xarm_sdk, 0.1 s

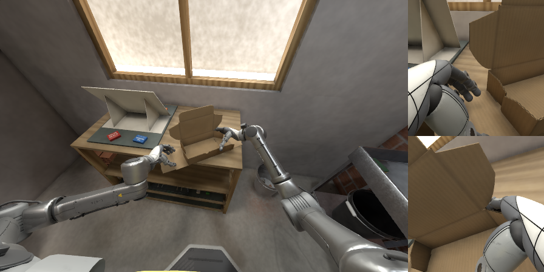R 668 -22 834, -32 84 -43, 95 26 -19, 104, tips 6 -33 120, 25 130 122, 7 132 122, -11 134 117. L 543 188 826, 30 -51 -80, -93 -36 -12, 63, tips 12 -11 134, 25 -90 136, 6 -90 135, -12 -91 132. Base. Head 3 45. Camera 134 5 1396, 71 4 -71, 6 -100 0
right.set_servo_cartesian([668.2, -22.2, 834.3, -156.4, -61.7, 84.6])
right.set_gripper_position(850)
right.move_thumb(6.3, -33.0, 119.5)
right.move_index(24.8, 130.3, 122.4)
right.move_middle(6.9, 132.2, 122.0)
right.move_ring(-11.0, 134.4, 116.5)
left.set_servo_cartesian([543.1, 187.9, 826.4, -171.5, -35.8, -73.9])
left.set_gripper_position(516)
left.move_thumb(12.1, -11.2, 134.0)
left.move_index(25.4, -90.3, 135.9)
left.move_middle(6.5, -90.4, 135.1)
left.move_ring(-11.8, -90.9, 131.6)
base.move(0.0, 0.0, 0.0)
head.move(3.3, 44.7)

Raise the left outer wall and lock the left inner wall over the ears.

right.set_servo_cartesian([667.2, -20.7, 827.5, -159.3, -62.6, 87.1])
right.move_thumb(6.2, -27.9, 122.9)
right.move_index(24.4, 130.0, 122.8)
right.move_middle(6.6, 131.0, 122.2)
right.move_ring(-11.0, 134.4, 116.8)
left.set_servo_cartesian([527.5, 206.6, 823.6, -164.1, -31.6, -84.0])
left.set_gripper_position(519)
left.move_thumb(12.5, -11.1, 133.6)
left.move_index(24.8, -90.4, 135.2)
left.move_middle(6.5, -90.5, 135.1)
left.move_ring(-11.8, -91.0, 131.6)
